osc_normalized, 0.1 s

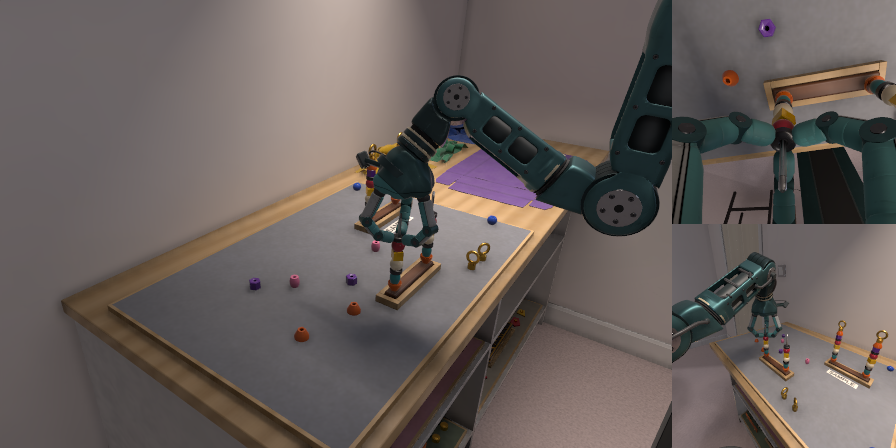R 381 96 129, 0 0 -100, -65 -76 0, 17, tips 0 -17 136, 15 8 136, -14 8 136. Base. Camera 52 737 510, 52 -73 -44, -81 -59 2

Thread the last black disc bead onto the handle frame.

[0.000, 0.000, 0.006, 0.000, 0.000, 0.000, 0.80, 0.000, -0.010, 0.006, 0.013, 0.009, 0.007, -0.012, 0.009, 0.007, 0.000, 0.000, 0.000]
